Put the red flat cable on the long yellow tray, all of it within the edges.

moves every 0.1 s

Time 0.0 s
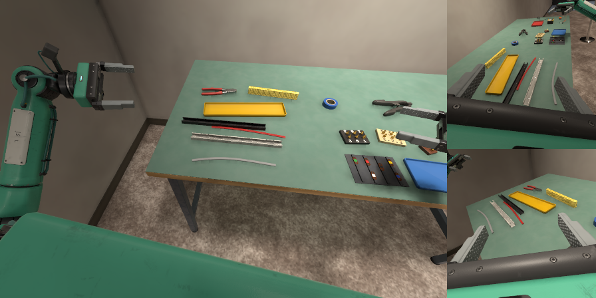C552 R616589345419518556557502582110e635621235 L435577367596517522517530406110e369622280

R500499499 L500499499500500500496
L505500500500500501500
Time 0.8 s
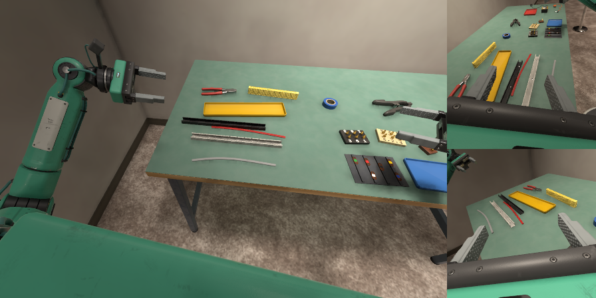C552 R616589345419518556557502582110e635621235 L457582371595528515507526404076e373618291

L550511508497503508489e523497534
L550511508497504508500
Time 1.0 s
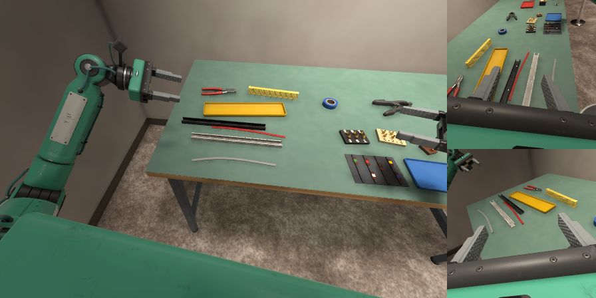C552 R616589345419518556557502582110e635621235 L465584373594533512504525403065e377617298

L550512508497504507489
L550512507497504507500
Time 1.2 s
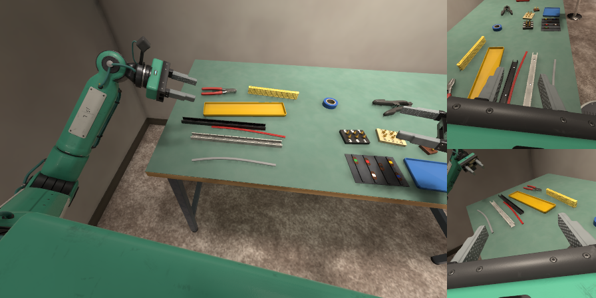C552 R616589345419518556557502582110e635621234 L478587375592539508499522402054e383617305

L550513507497504508490
L549514507497504508500
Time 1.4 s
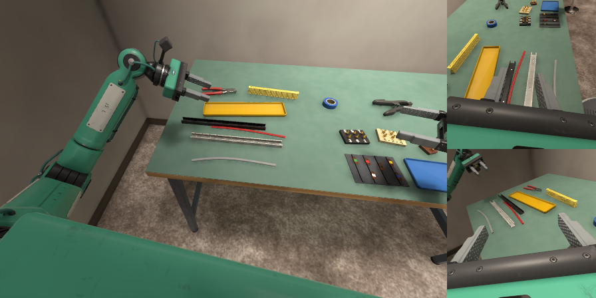C552 R616589345419518556557502582110e635621234 L489590377590544504494520402044e389615312

L549516507497504507489
L548518506497504507500e541497524
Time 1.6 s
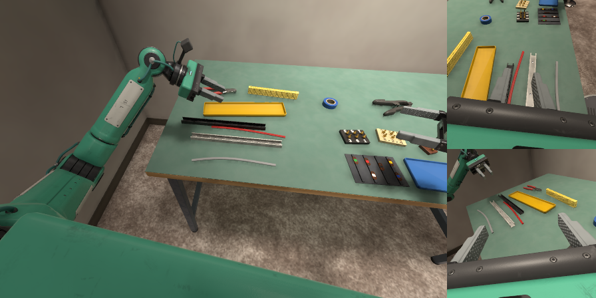C552 R616589345419518556557502582110e635621234 L497593378588548500491517402033e396614318

L548518506497503508490e543496523
L548520506497503508500
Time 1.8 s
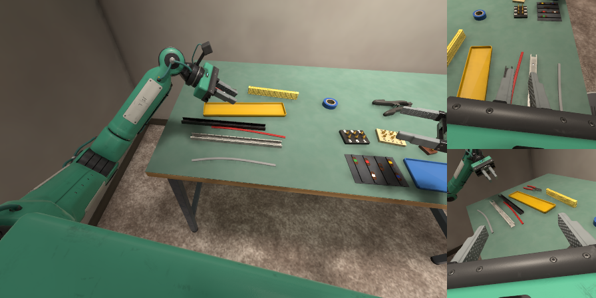C552 R616589345419518556557502582110e635621234 L509598380584554496487514402023e405614322

L546522505497504508500
L544524504497504507500
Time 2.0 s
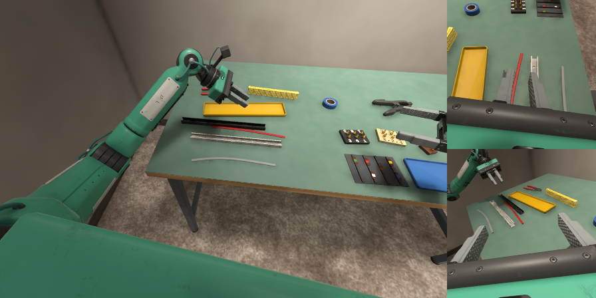C552 R616589345419518556557502582110e634621234 L519603381581558492483510402023e413612326

L543526503497504507500
L540529502497503507500
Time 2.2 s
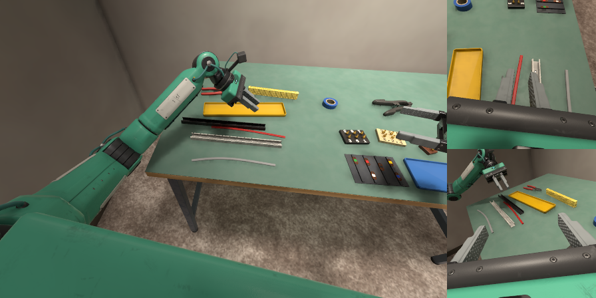C552 R616589345419518556557502582110e634621234 L526608381578561489480508402023e422611329

L536531501497503507500
L529531499497503506500
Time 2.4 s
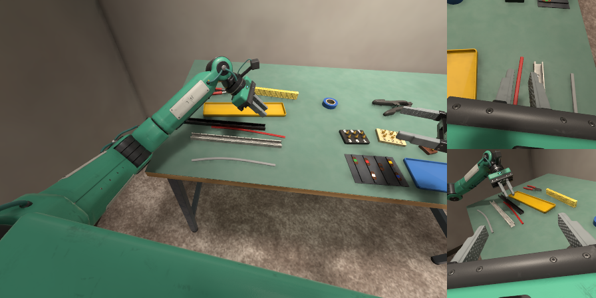C552 R616589345419518556557502582110e634621234 L536616382574565484476503403023e429610331

L521527498498503505500
L512521497499502504500
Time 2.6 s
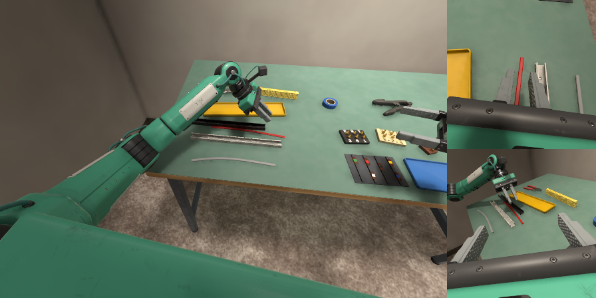C552 R616589345419518556557502582110e634621234 L539621381572567482475501403023e434610331

L507514497
L503508498500500501500
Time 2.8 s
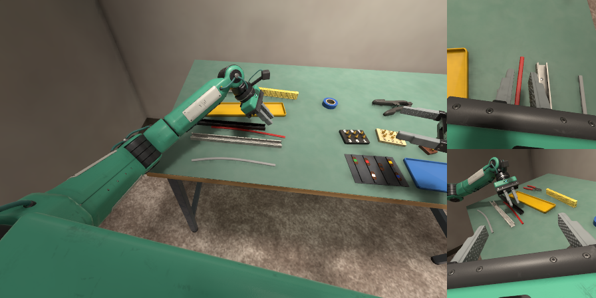C552 R616589345419518556557502582110e634621234 L541625381570568481474500403023e436610331

hold
hold
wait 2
